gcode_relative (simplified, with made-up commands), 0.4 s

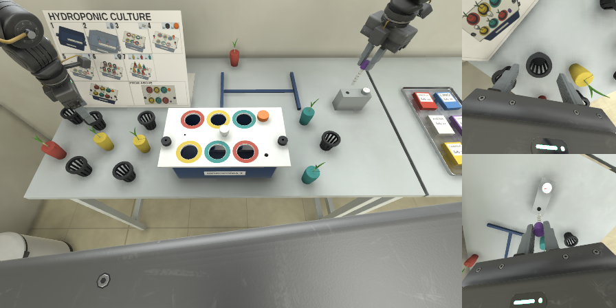R 602 -478 1039, 0 0 -100, -90 -44 0, 18. L 615 403 935, 0 1 -100, -88 -47 0, 75. Base. Camera 116 -8 1445, 49 -6 -87, -12 -99 0

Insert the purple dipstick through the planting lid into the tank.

T1 G91 G1 X-29.2 Y45.6 Z70.4 A0.0 B0.0 C0.0 S0.0
